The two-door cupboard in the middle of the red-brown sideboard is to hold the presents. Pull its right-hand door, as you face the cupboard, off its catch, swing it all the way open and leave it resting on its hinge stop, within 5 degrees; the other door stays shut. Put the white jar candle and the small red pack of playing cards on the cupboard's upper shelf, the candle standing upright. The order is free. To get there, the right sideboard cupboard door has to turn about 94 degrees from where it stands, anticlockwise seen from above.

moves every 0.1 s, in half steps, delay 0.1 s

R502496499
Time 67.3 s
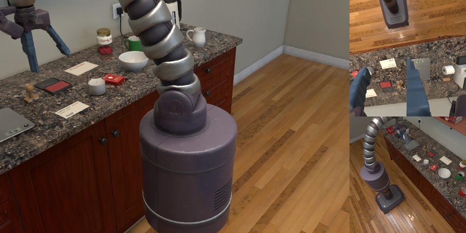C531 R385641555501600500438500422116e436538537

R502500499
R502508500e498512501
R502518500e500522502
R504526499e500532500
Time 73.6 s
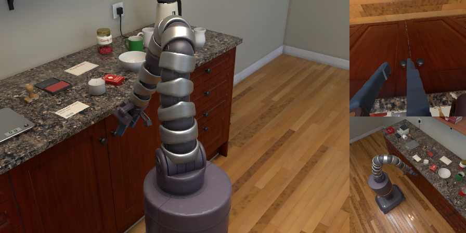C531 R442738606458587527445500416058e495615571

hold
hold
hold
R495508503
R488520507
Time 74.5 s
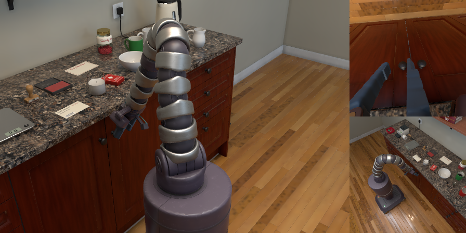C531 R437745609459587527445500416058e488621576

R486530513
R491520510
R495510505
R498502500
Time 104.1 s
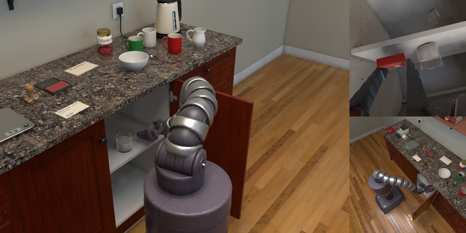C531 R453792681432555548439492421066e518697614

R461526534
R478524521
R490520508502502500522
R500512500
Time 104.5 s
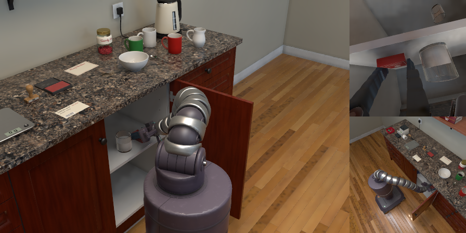C531 R444799688432555548439492421066e512708617

hold
hold
hold
hold
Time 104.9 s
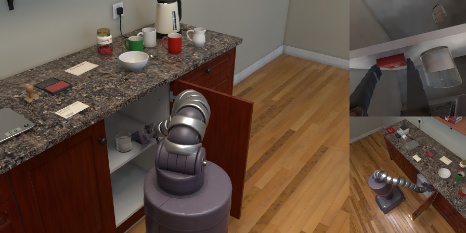C531 R444801688432555549438492422088e512711616

hold
hold
hold
R500494500
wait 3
R507486487
R517476473
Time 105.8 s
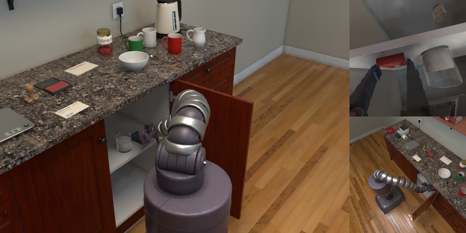C531 R444801688432555549438493422088e512711616

R537464460
R550454446
R562446439
R564444442
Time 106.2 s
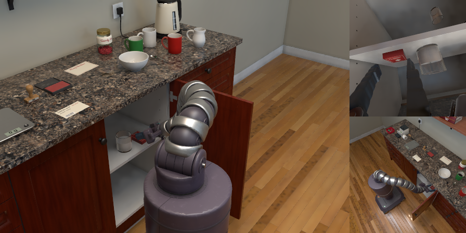C531 R454793680433554550437494423088e517700613

R563438443
R564438442
R559440443
R552444449
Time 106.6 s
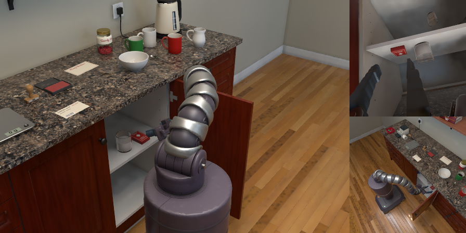C531 R468780668433555551437494423088e523683609

R541456459
R526470471
R512484484
hold
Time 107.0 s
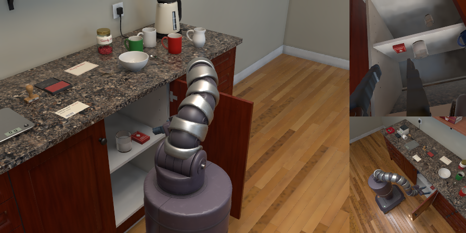C531 R476772662432554550437493422088e528673606

hold
hold
hold
hold
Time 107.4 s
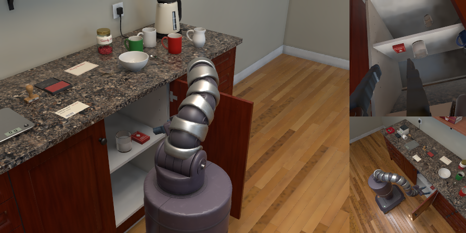C531 R477772661432554549438493422088e529672605

hold
hold
hold
hold
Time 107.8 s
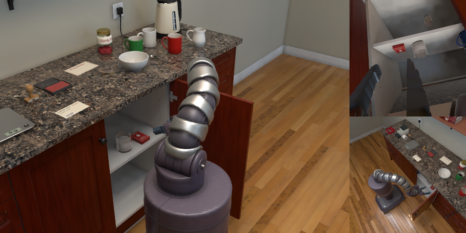C531 R477772661432554549438492422088e529672605

hold
hold
hold
hold
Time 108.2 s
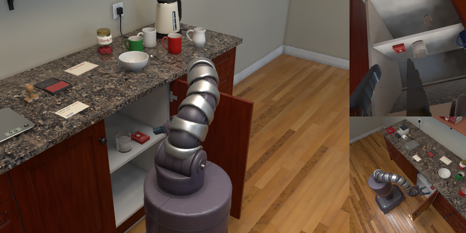C531 R477772661432554549438492422088e529672605

done
